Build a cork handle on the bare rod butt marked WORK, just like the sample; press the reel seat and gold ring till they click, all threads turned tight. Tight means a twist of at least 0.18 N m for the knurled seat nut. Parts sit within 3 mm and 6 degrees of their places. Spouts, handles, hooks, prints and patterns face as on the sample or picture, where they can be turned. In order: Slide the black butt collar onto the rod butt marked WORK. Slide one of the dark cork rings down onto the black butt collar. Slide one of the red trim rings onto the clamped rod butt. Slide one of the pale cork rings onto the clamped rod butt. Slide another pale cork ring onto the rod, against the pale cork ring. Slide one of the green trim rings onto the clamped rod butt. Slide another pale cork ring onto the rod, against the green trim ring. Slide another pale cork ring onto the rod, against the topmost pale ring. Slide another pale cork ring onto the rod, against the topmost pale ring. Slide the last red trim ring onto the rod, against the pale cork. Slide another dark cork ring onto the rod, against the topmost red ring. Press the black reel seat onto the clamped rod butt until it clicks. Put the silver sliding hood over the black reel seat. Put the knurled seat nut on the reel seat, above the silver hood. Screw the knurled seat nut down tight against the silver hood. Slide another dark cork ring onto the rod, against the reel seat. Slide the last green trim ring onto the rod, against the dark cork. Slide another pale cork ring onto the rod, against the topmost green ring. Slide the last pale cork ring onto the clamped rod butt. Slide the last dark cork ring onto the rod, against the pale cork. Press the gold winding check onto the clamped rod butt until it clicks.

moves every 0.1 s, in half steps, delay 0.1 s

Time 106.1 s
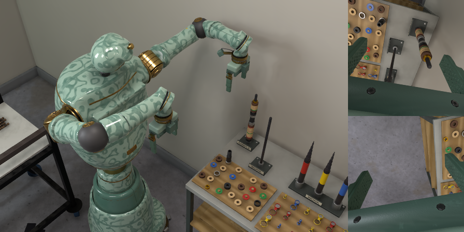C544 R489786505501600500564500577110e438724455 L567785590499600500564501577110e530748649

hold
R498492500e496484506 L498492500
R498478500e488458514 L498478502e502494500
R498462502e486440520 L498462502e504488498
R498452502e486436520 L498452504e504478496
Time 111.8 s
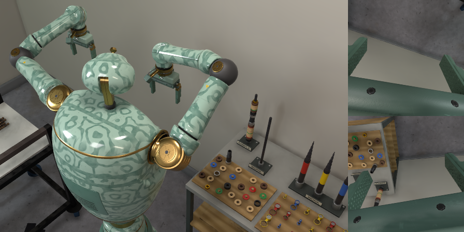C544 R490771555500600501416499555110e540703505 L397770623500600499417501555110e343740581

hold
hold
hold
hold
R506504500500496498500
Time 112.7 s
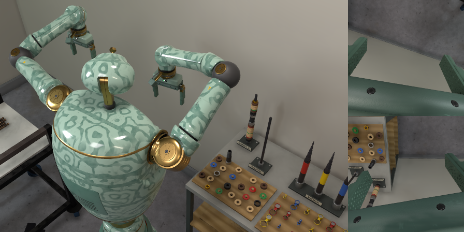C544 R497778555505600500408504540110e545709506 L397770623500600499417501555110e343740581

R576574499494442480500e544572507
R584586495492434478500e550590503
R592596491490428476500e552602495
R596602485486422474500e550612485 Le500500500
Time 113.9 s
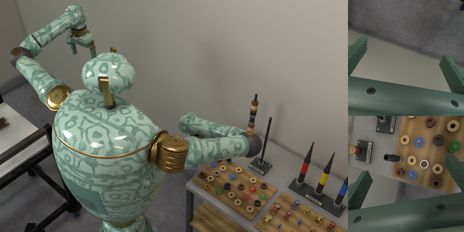C544 R548835536561579511485525404110e567775484 L397770623500600499417501555110e343739581

R527532442472454468500e497554436
R521520452474464472500e493542446
R515512460478472476500e493532456
R510508470484480482500e496522468
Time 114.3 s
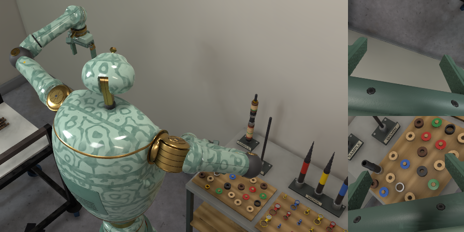C544 R552841525573567516517505402110e566785472 L397770623500600499417501555110e343739581

R506504482492488490500e498512480
R502502492496496496500
hold
hold
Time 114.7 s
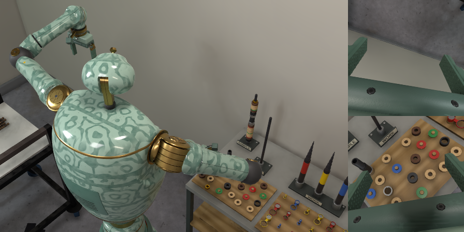C544 R553841522575564517522500402110e565786469 L397770623500600499417501555110e343740581

R506522502502500500460
R512548504502500500460
R520570506500500500460
R522586506500500500467
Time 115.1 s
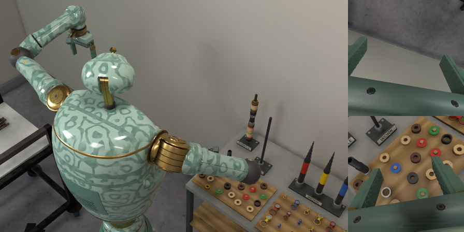C544 R556851523575564517522500402070e564788471 L397770623500600499417501555110e343740581

R524592506
R522590506
R518572504e486514522
R512550504
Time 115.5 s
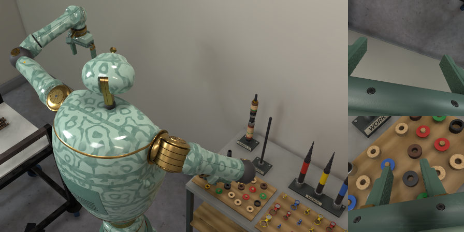C544 R561870524575564516521500402041e561792475 L397770623500600499417501555110e343740581

R506526502
hold
R498500500
hold
R500502500
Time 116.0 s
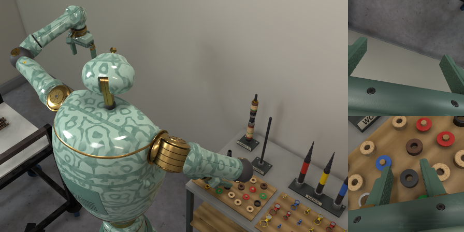C544 R562873525575564517522500402041e560793476 L397770623500600499417501555110e343740581

R500516500
R498532502
R498536502
R498532500
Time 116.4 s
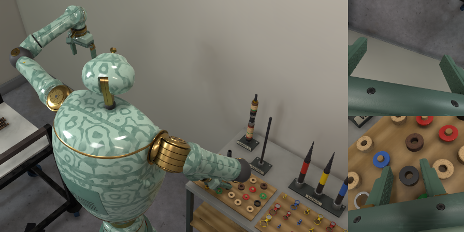C544 R562879525575564517521500402041e557796478 L397770623500600499417501555110e343740581

R500518498
hold
hold
R500500500500500500480
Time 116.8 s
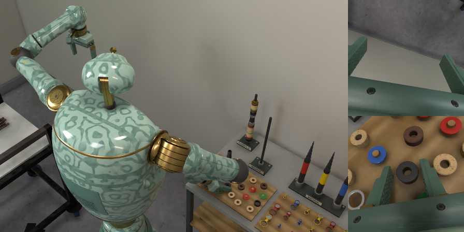C544 R562881525575564517521500402041e556797478 L397770623500600499417501555110e343740581

hold
hold
hold
R498494500
R500472500
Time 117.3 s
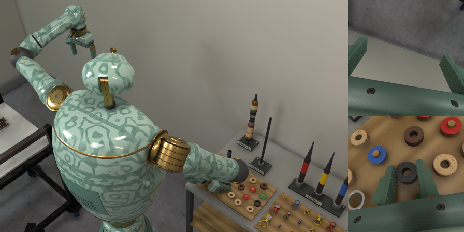C544 R561881525575564517521500402030e556797478 L397770623500600499417501555110e343740581

R504444502
R516418510e534456486
R526404520e538446489
R536402529e536444492
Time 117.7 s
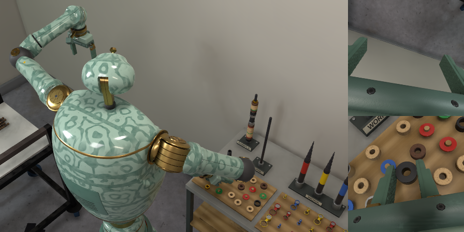C544 R564865527575564517522501402030e563788475 L397770623500600499417501555110e343740581

R542404535e532446492
R544404535e528444494
R544404535
R545404537
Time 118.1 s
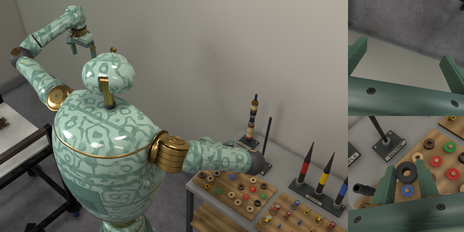C544 R574844535575564517522500402030e569776473 L397770623500600499417501555110e343740581

R545406537
R544406535
R544406535
R544406535
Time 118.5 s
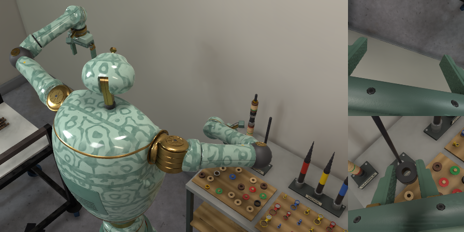C544 R583823543575564517522500402030e573766472 L397770623500600499417501555110e343740581

R543404537
R543404537
R542408535e504454510
R534426528
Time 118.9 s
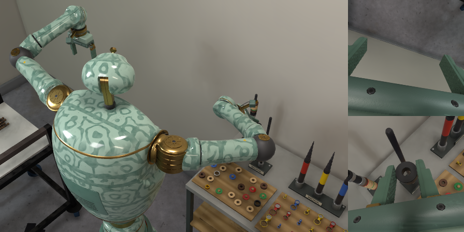C544 R593803551575564517522500402030e574757474 L397771623500600499417501555110e343740581

R524444520
R512470512
hold
hold
